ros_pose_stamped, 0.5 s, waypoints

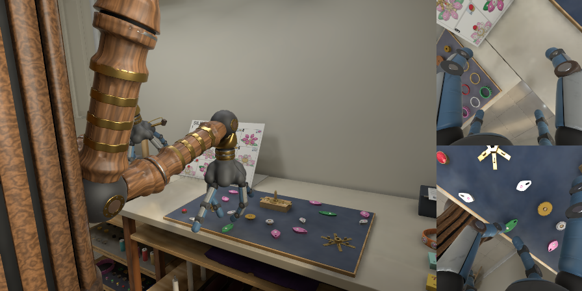R 424 -138 62, 0 0 -100, -6 -100 0, 27, tips 0 -23 178, 146 0 158, 0 23 179, -146 0 158. L 582 355 144, 34 0 -94, 0 -100 0, 195, tips 0 110 179, 110 0 179, 0 -110 179, -110 0 179. Base. Camera -298 -603 470, 81 55 -21, 55 -83 -4
right_pose: {position: {x: 0.4237, y: -0.1376, z: 0.0619}, orientation: {x: 1.000, y: -0.029, z: -0.002, w: 0.000}}
right_gripper: {position: 0.0267}
right_thumb: {thumb_x: 0.0000, thumb_y: -0.0233, thumb_z: 0.1785}
right_index: {index_x: 0.1459, index_y: 0.0000, index_z: 0.1576}
right_middle: {middle_x: 0.0000, middle_y: 0.0230, middle_z: 0.1788}
right_ring: {ring_x: -0.1459, ring_y: 0.0000, ring_z: 0.1575}
left_pose: {position: {x: 0.5822, y: 0.3546, z: 0.1438}, orientation: {x: 0.985, y: 0.000, z: 0.173, w: 0.000}}
left_gripper: {position: 0.1954}
left_thumb: {thumb_x: 0.0000, thumb_y: 0.1098, thumb_z: 0.1788}
left_index: {index_x: 0.1097, index_y: 0.0000, index_z: 0.1789}
left_middle: {middle_x: 0.0000, middle_y: -0.1098, middle_z: 0.1788}
left_ring: {ring_x: -0.1098, ring_y: 0.0000, ring_z: 0.1788}
base: {forward: 0.0000, left: 0.0000, turn_left: 0.000}

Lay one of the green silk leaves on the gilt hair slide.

right_pose: {position: {x: 0.4245, y: -0.1383, z: 0.0277}, orientation: {x: 1.000, y: -0.022, z: -0.002, w: 0.000}}
right_gripper: {position: 0.0266}
right_index: {index_x: 0.1460, index_y: 0.0000, index_z: 0.1575}
right_middle: {middle_x: 0.0000, middle_y: 0.0237, middle_z: 0.1784}
right_ring: {ring_x: -0.1460, ring_y: 0.0000, ring_z: 0.1575}
left_pose: {position: {x: 0.5822, y: 0.3550, z: 0.1437}, orientation: {x: 0.985, y: 0.000, z: 0.173, w: 0.000}}
base: {forward: -0.0001, left: 0.0000, turn_left: 0.000}
